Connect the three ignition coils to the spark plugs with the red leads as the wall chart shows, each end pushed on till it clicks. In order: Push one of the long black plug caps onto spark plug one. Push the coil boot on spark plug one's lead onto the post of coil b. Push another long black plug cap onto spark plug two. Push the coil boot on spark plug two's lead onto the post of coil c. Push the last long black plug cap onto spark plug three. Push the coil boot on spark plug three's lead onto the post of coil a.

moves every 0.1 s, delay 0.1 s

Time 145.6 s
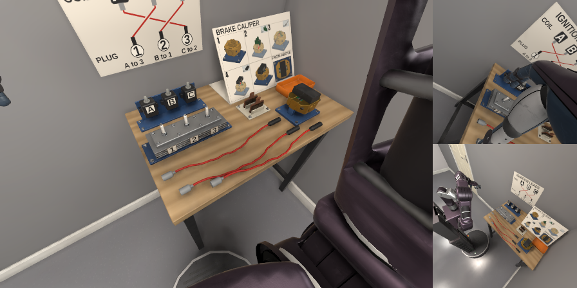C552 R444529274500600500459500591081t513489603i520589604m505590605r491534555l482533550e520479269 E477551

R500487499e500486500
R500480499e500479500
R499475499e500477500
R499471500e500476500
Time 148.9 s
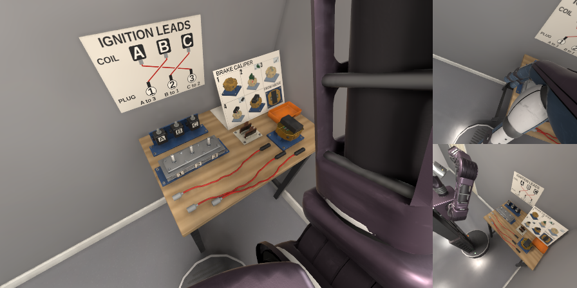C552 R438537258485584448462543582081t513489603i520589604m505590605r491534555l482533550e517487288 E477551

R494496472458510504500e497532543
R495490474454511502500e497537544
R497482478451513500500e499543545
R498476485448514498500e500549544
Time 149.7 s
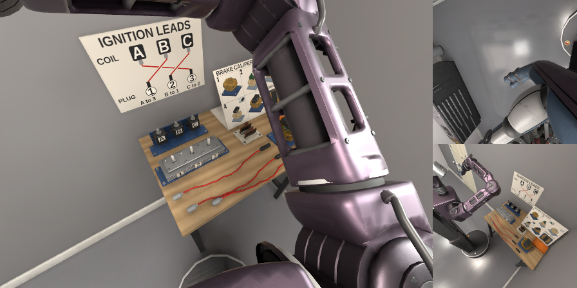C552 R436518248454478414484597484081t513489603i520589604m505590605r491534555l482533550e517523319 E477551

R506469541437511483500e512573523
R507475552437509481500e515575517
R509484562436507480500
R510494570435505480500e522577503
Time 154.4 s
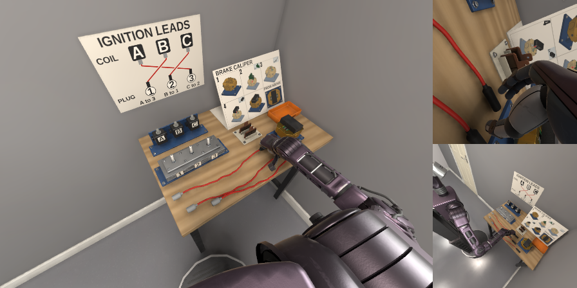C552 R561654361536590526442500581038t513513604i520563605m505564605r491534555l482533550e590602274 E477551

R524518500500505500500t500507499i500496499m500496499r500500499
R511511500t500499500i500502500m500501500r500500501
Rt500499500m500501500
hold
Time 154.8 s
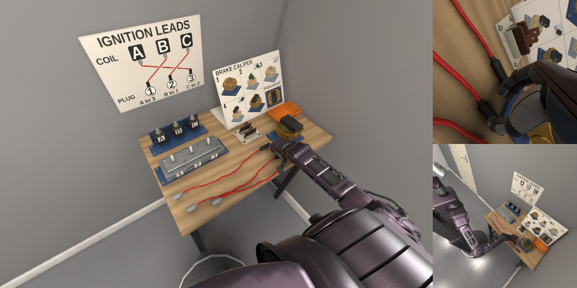C552 R568659361537590524446500584034t513516604i520563605m505563605r492534555l482533550e590602272 E477551

R499500500
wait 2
R502507501t500505500i500496500m500496500
R504514502499500501500
R505518503i500496500m500496500
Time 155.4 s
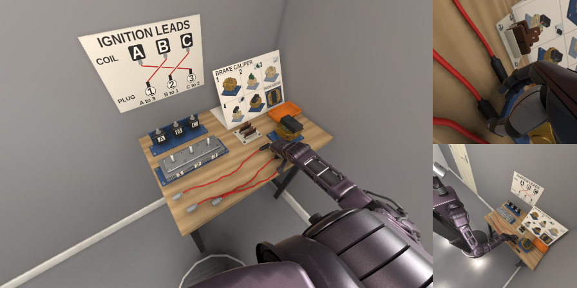C552 R569661362537590524446500584032t513517604i520562605m505562605r492534556l482533550e589603273 E477551

R504516502t500503500i500496500m500496500
R502510501t500503500i500496500m500496500
R500504500t500503500i500496500m500496500
Rt500503500i500497500m500496500
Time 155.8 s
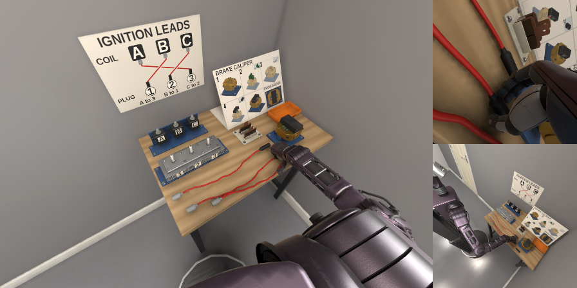C552 R570666363536590524445500584023t513522604i520557605m505557605r492534556l482533550e588604274 E477551

Rt500504500i500496500m500496500
Rm500496500
R501503499t500499500i500496500m500496500
Ri500495500m500501500
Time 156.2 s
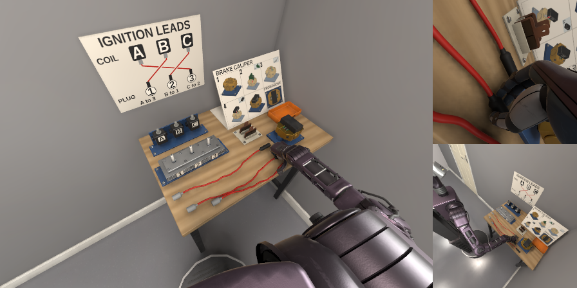C552 R570666363535590524445499584017t513524604i520556605m505553605r492534556l482533550e588604274 E477551

Rm500501500
R500501499t500491500i500510500m500513500
R499499499t500492500i500512499m500511500
R498494499i501513499m500508500
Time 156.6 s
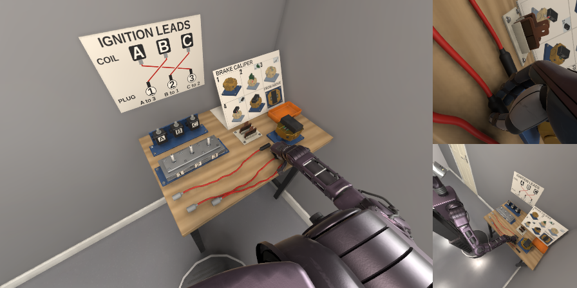C552 R570666363536590524446500584026t513519605i519557605m505559606r492534556l482533550e588604274 E477551

R497489499i501510499
R495487499i500501500
R494488501499499501500i500497501
R495490502500500502500i500495501
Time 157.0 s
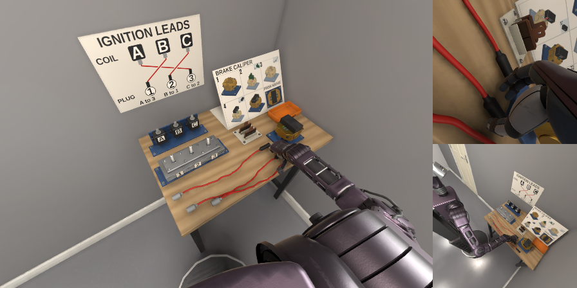C552 R569662363536590523445500584038t513515604i520568605m505564605r492534556l482533550e589602274 E477551

R498492501502501503500
R499495499503502502500
hold
hold
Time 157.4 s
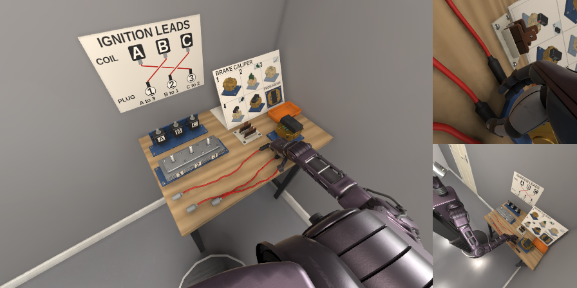C552 R568660363533591525447497584036t513515604i520563605m505564605r492534556l482533550e590602273 E477551

hold
R502507498t500505500i500495500m500495500
R504514497501500499500
R505518497i500494500m500495500
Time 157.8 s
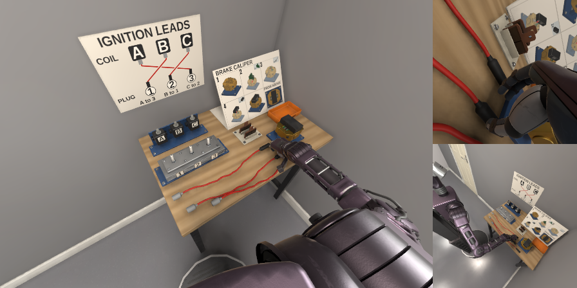C552 R569661363533591525447496585032t513517604i520561605m505561605r492534556l482533550e589603273 E477551

R503515499t500504500i500494500m500495500
R502510500t500504500i500494500m500495500
R500505500t500504500i500494500m500494500
Rt500504500i500494500m500494500
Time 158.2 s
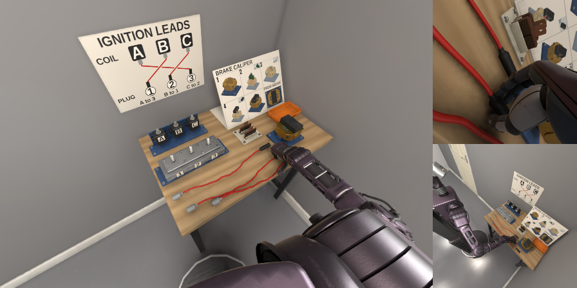C552 R570666363534590526447496584020t513522604i520554606m505555606r492534556l482533550e588604273 E477551

Rt500504500i500494500m500494500
Rt500504500i500493499m500496499
Rt499499500i500491499m500500499
Ri500491499
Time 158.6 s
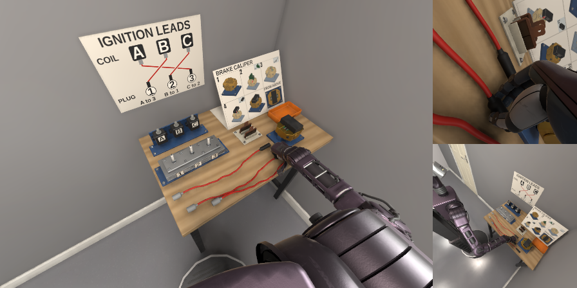C552 R570666363534590527447495584015t513523605i520551606m505551606r492534556l482533550e588604273 E477551

R500499498t500510498i499494498m500495498r500500499
R500490498498500500500t502520494i498492496m500491497r500500497l501501498
R497479499499500505500t503526491i497490495m499489496
R492469500501500511500t503517495i498492497m499493498
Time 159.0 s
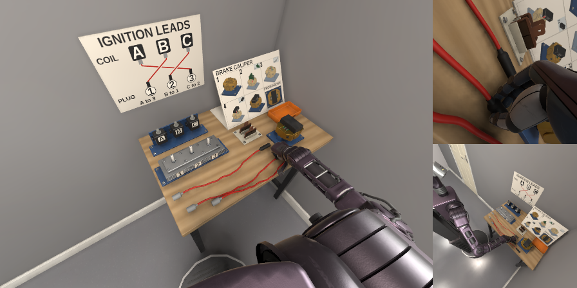C552 R570663363533591525447496584012t512525605i521549606m506549605r492534554l482533548e590602273 E477551

R488466499501501516500i498491497m499493497r500500498l500500498
R486467499501501520500r500500498
R485469500501501521500i498490496r500500498l500500498
R484471500501501522500t502518494i498489496m500492497r500500498l500500498
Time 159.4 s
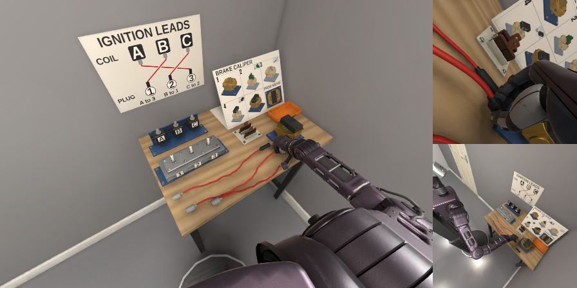C552 R565651363513596526450483585011t513525605i520549606m505549605r492534552l482533546e596595272 E477551

R483471500500501522500t502516494i498491496m500493497r500500498
R481470500500501522500t502516495m500494497r500500498l500501498e509485500
R479470499500501522500i498492497r500501498
R476469499500501522500
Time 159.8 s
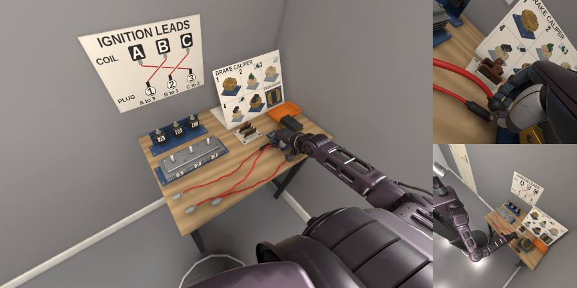C552 R558640363485595526458470586011t513525604i520549605m505549605r492534549l482534544e599589272 E477551

R473468499500501522500
R470468498500501522500
R467468497499502522500t502515495i498491497r500501499l500501499
R463468497498502522500
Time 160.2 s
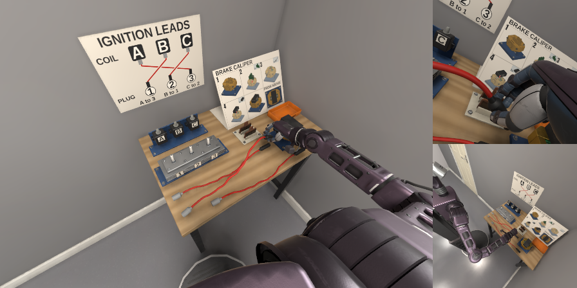C552 R547628362459587526470460586011t513525604i521549606m505549605r492535548l482534543e600589271 E477551

R459468497498502522500
R456470496498501521500
R453472495497501521500
R449474494496501521500
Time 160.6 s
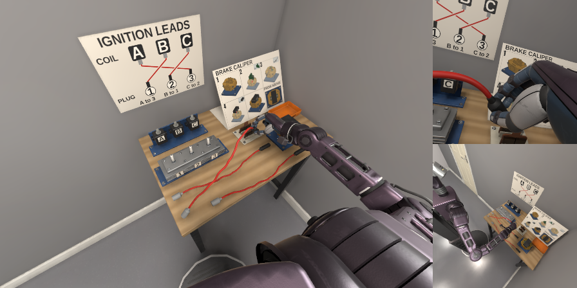C552 R531615361436573525484456588011t512525604i521549606m505549605r492535547l482535543e594597271 E477551

R446477493496502521500
R444482493495501520500
R443487492495501518500
R443493491494501516500t504516495i498492497m499493497r500501499
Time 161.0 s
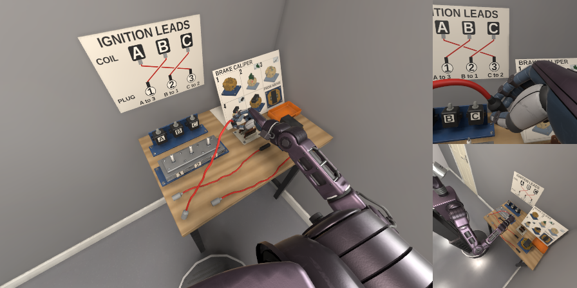C552 R510607358419555522497460591011t512525604i520549606m505549605r492535547l482535543e578613273 E477551

R444498490493501515500
R445503490492500514500
R445508490492499513500
R445514489491499511500
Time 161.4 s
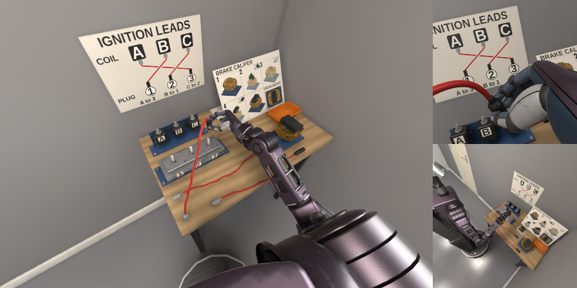C552 R489606354410540518505469595011t512525604i520549606m504549605r492536547l482535543e557624271 E477551

R446520488490499509500t504516495
R446526488488498508500t504518494i498491496m500491496e466507495
R450531488487498506500t505520493i498490496e482501503
R455535489486497504500t505522492i498489496m500490495e492498510
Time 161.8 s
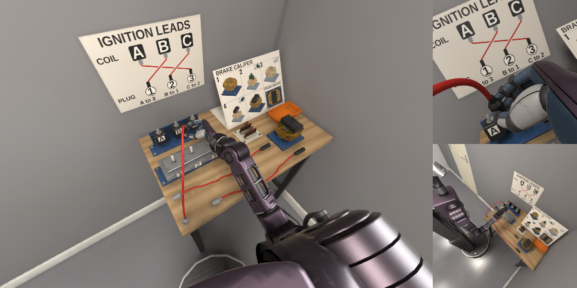C552 R468614350405530511506484598011t513525604i520549605m505549605r492536547l482535542e543627269 E477551

R465535491487497502500t504522492e494498510
R476530493491497501500
R487522496495498500500
hold
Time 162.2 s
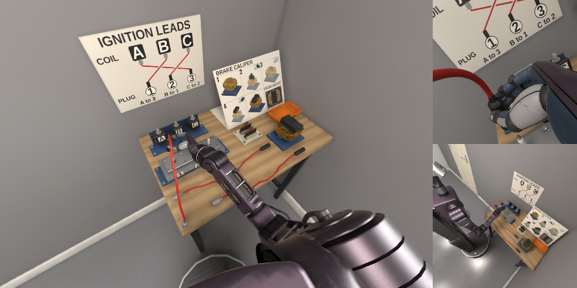C552 R456626346404528503503498600011t513526604i521549606m505548605r492536547l482535542e541627271 E477551

R498502499499500499500
Rt502515495i498491497m500493497
R499500499
hold
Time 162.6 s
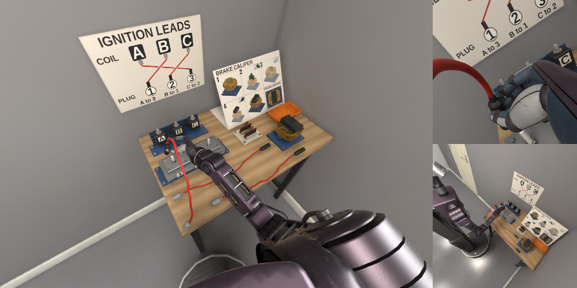C552 R455628346404529502502500600011t513525604i521549606m505549605r492536547l482535542e540627271 E477551

hold
R500500499
hold
hold
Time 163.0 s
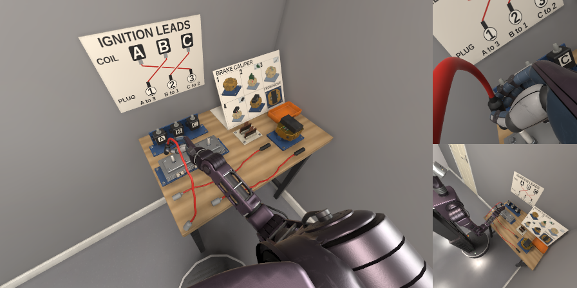C552 R455628346404529502502500600011t513525604i521549606m506549605r492536547l482535542e540627271 E477551

hold
R500499500500499495500e502498505
R501497500500500490500e503497508
R501496501500500485500
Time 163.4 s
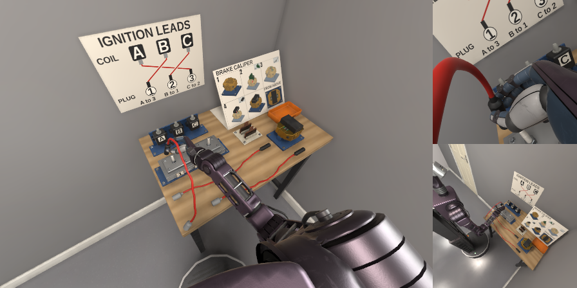C552 R455628346405533502502500600011t513525604i521549606m506549605r492536547l482535542e541626273 E477551

R501496501499500483500
R500496501499500484500
R500497501499500486500
R500498500t503515495m499492496
